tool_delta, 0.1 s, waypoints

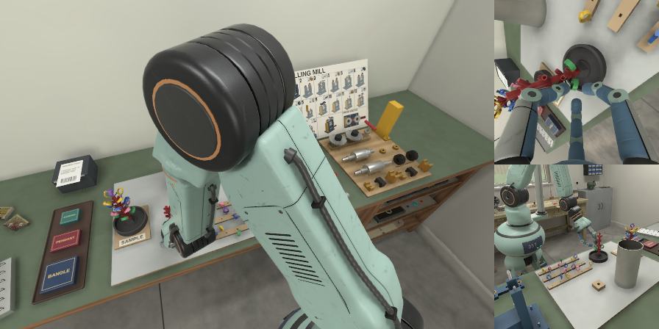R -215 647 333, -41 80 43, 22 54 -81, 22, tips 0 -21 146, 16 9 147, -16 9 146. Base. Camera 736, 0 73 69, 100 0 0

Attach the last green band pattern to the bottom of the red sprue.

R502503486501501501499t500502500i500500500m500500500 B500500500
